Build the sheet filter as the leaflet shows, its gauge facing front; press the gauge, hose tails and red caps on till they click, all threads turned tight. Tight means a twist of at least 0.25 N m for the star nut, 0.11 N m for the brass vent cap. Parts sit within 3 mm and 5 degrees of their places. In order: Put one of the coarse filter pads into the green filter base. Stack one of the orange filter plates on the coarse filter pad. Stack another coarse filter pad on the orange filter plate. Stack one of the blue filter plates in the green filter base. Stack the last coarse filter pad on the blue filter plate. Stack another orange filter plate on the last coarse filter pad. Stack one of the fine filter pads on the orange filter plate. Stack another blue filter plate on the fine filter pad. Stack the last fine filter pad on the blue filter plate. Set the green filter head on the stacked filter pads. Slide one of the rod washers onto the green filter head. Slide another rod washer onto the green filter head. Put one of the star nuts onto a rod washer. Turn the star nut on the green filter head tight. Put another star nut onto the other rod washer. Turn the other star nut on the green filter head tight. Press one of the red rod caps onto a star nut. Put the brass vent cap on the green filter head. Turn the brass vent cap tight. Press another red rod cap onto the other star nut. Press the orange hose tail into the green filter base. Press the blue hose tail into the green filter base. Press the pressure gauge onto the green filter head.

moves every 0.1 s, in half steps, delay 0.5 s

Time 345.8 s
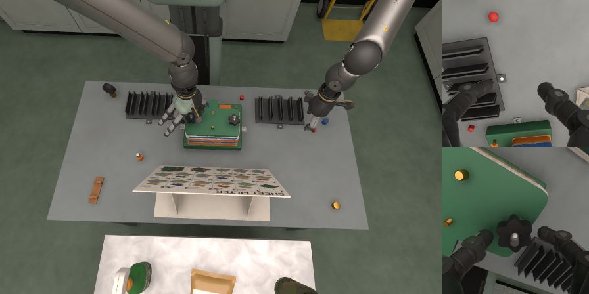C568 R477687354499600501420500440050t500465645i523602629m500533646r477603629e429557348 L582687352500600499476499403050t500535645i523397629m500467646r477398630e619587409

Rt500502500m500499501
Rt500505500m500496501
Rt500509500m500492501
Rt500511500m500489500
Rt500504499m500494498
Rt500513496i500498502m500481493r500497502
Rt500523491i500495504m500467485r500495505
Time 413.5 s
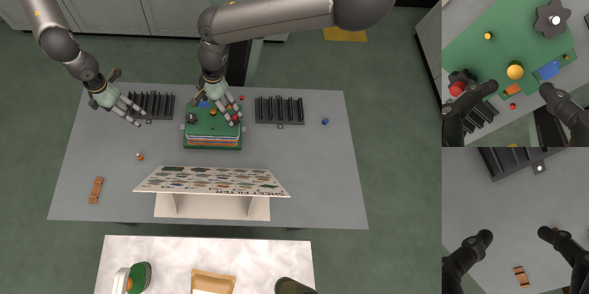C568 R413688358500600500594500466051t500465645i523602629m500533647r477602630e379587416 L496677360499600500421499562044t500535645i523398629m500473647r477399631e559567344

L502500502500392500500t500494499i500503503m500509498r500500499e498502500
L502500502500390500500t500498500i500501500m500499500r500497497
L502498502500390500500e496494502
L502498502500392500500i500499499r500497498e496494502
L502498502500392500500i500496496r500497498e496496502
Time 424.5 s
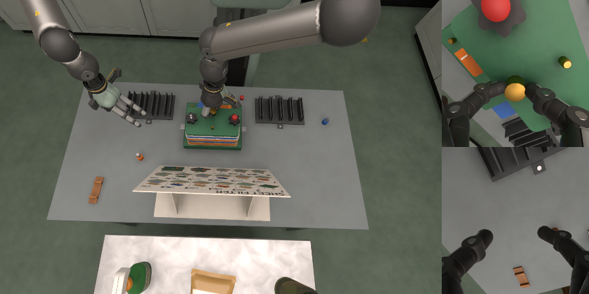C568 R413688358500600500594500466051t500465645i523602629m500533647r477602630e379587416 L497688360499600500441499420018t500519644i523415642m500483645r477413642e556574343

Lt500501500i500497499m500500501r500499500
Lm500499500
L500500504
Lt500500499m500500499
Lt500502500m500498500r500500499
Lt500506500i500494496m500494500r500496497
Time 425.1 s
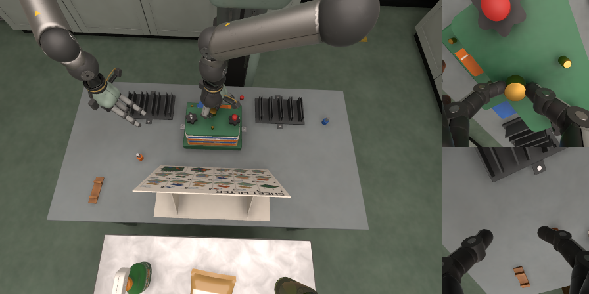C568 R413688358500600500594500466051t500465645i523602629m500533647r477602630e379587416 L497688360499600500440500420019t500520644i523417643m500483646r477416643e556574343

Lt500508500i500491494m500492500r500493495
Lt500506500i500491494m500494500r500488492
Lt500503501i500490493r500488491
L502486502t500503501i500491493m500497501r500489492
L502464502500496500500t500506501i500492494m500494501r500493494
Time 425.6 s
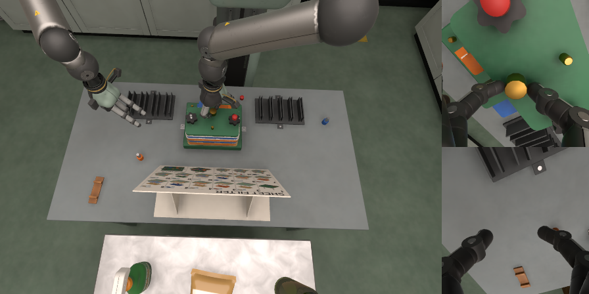C568 R413688358500600500594500466051t500465645i523602629m500533647r477602630e379587416 L496688360499600500440500420025t500522644i523416643m500480646r477416643e556574343

L502450502500480500500t500507500m500493500
L502446502500456500500i500496497r500498498
L500456500500440500500
L494470498500432500500e502500500
L488484496500434500500i500499499e496504500
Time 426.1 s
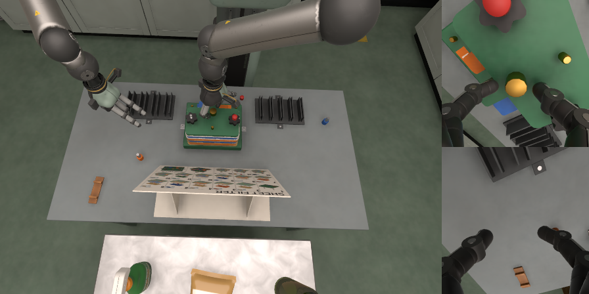C568 R413688358500600500594500466051t500465645i523602629m500533647r477602630e379587416 L496686360499600500440500420039t500529645i523402633m500472647r477401632e556573343

L482492495500432500500
L478498493500432500500
L476500493500434500500
L474502491500432500500
L474504491500432500500
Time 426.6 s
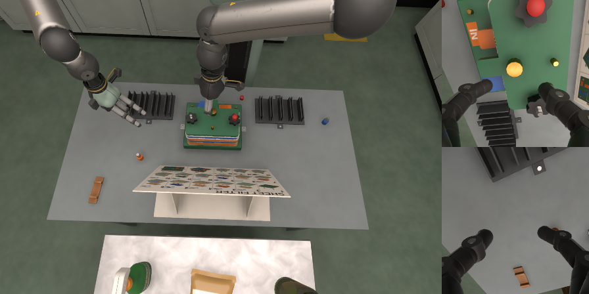C568 R413688358500600500594500466051t500465645i523602629m500533647r477602630e379587416 L495675360499600500484500401052t500536645i523399631m500466646r477398629e560569343

L472508491500432500500e470512509
L472508491498432500500e466498513
L472506491498434500500e470506511
L472506491500434500500e474522509
L476506491500440500500e478524507
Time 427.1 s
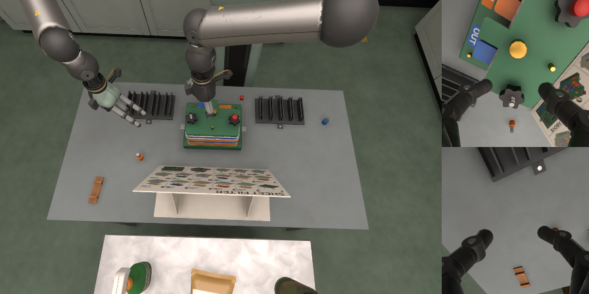C568 R413688358500600500594500466051t500465645i523602629m500533647r477602630e379587416 L488675357499600500547501411052t500536645i523399631m500466646r477398629e556575343

L480506493500448500500e480518507
L488502494498466502500e486500507
L496500500
L500498504500498500500
hold
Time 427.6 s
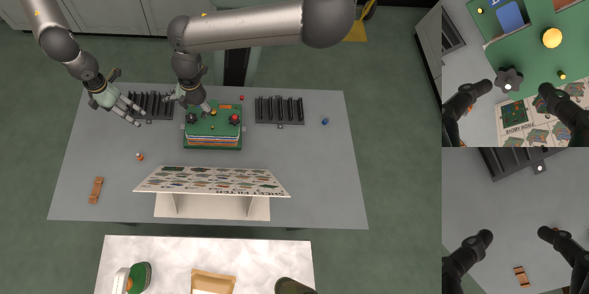C568 R413688358500600500594500466051t500465645i523602629m500533647r477602630e379587416 L480678353499600500590501457052t500536645i523399631m500466646r477398629e549578345

hold
L502516502
L502534502
L502538502
L504532500
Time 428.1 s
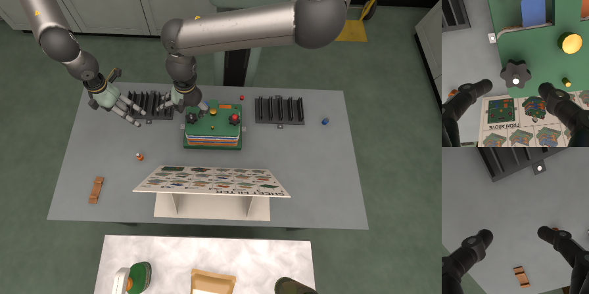C568 R413688358500600500594500466051t500465645i523602629m500533647r477602630e379587416 L477679352499600500597501476052t500536645i523399631m500466646r477398629e546579347

L502518504
hold
hold
hold
hold
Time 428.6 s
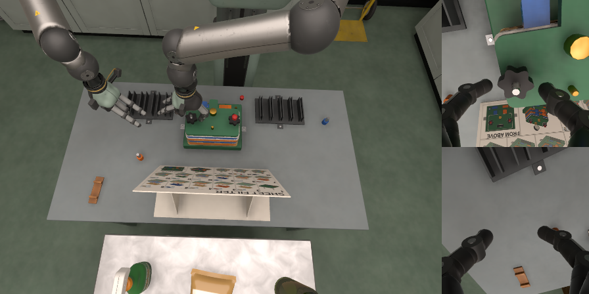C568 R413688358500600500594500466051t500465645i523602629m500533647r477602630e379587416 L477685352499600500597501476052t500536645i523399631m500466646r477398629e545583347

Lt500498500m500501500
Lt500495500m500505500
Lt500491500m500508500
Lt500489500m500511500
Lt500497499i500499499m500505499
Lt500487497i500501501m500518495r500504503
Lt500478492i500504503m500531487r500506505
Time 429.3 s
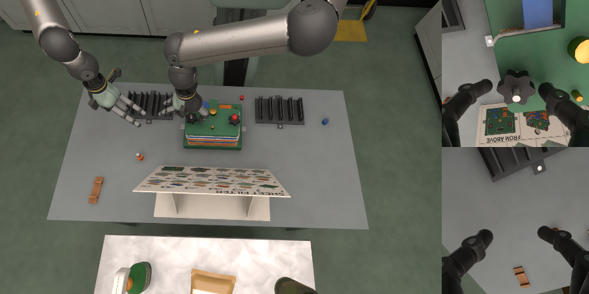C568 R413688358500600500594500466051t500465645i523602629m500533647r477602630e379587416 L477687352499600500597501476051t500535645i523399631m500466646r477398629e545585347

Lt500471488i500506505m500540480r500506505
L502498502500504500500i500507506r500506505
L502498502500530500500t500471487i500506505m500540479r500506505
L502498502500554502500t500471488i500506504r500507505
L502498502500542502500i500504503r500507504
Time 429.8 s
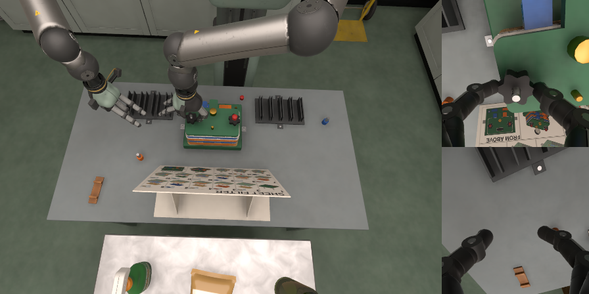C568 R413688358500600500594500466051t500465645i523602629m500533647r477602630e379587416 L477687352499600500597501476033t500527645i523400631m500476646r477400631e545585347

Li500503502r500507504
Li500504502r500507504
Li500502501r500507504
L502498502498504500500t500478492m500532486r500504502
Lt500492498i500498499m500512497r500499499
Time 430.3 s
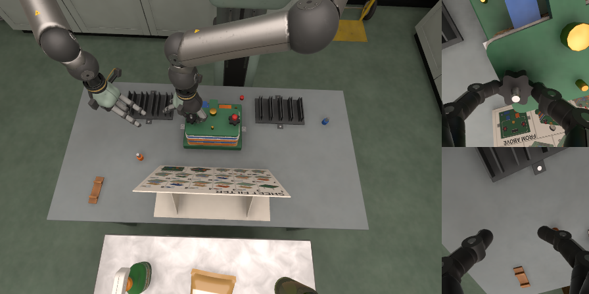C568 R413688358500600500594500466051t500465645i523602629m500533647r477602630e379587416 L477687352499600500589501454031t500526644i523409639m500477645r477409638e545583347

Lt500501500i500498499m500500501r500495497
Lm500499500
hold
Lt500500499m500500499
Lt500502500m500498500
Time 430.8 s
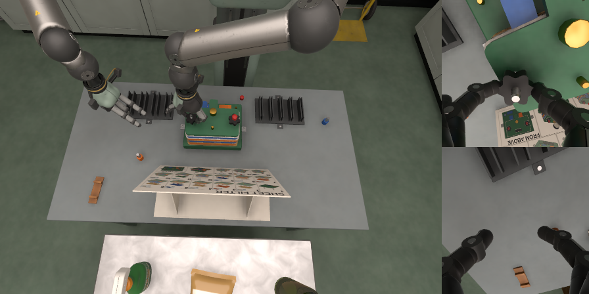C568 R413688358500600500594500466051t500465645i523602629m500533647r477602630e379587416 L477687352499600500588501452031t500526644i523412640m500477646r477418643e545583347

Lt500507500i500496497m500493500r500495497
Lt500508500i500492494m500492500r500491494
Lt500506500i500491493m500494500r500488492
L502496502t500502500i500491493r500491493
L502476502t500500501i500494495r500493494
L504450502i500496496e502464502
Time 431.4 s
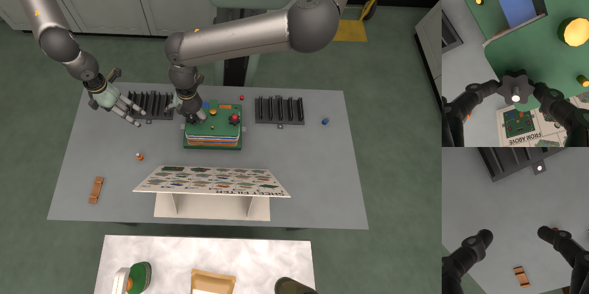C568 R413688358500600500594500466051t500465645i523602629m500533647r477602630e379587416 L477687352499600500587501451037t500529644i523410640m500474646r477413640e544583347

L516430501500506500500r500497497
L532426505500512500500i500498498
L568452503500514500500i500498498r500499499
L602484502502516498500r500499500
L618504501502518500500
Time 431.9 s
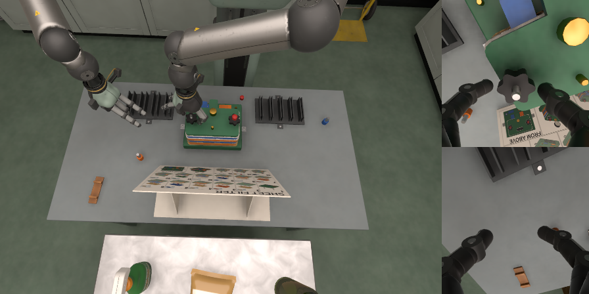C568 R413688358500600500594500466051t500465645i523602629m500533647r477602630e379587416 L477685352499600500587501450050t500535644i523399631m500467646r477401632e545582347

L620510501500518500500e599492478
L618514507500518498500i500497498e592492486
L613516514500518498500e594496490
L611520524500516500500i500496496e592504496
L609526534500516500500e586510501
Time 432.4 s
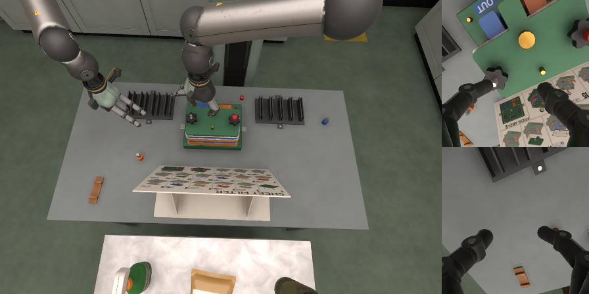C568 R413688358500600500594500466051t500465645i523602629m500533647r477602630e379587416 L491672353499600500581501442050t500535645i523401633m500467646r477397629e559571343

L606532546500518498500e574520503
L598536552500518498500e566524503
L588546559502518500500e554534506
L578556559502518500500
L562572548500518500500
